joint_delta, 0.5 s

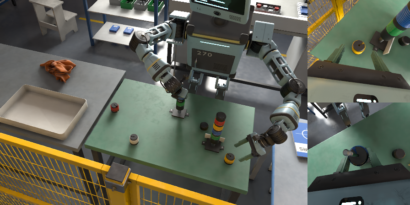R joints 127 29 -117 95 136 -80 67, 406 -118 954, -55 16 -82, 27 96 0, 49. L joints 90 43 -73 62 -63 58 -68, 652 253 883, 25 -68 -69, -94 -35 0, 78. Torso joints 435. Base. Camera 1543 65 2063, -67 -21 -72, -30 95 1

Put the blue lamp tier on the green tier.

R480498494497486510495487 L500500500501500499501500 B500500500
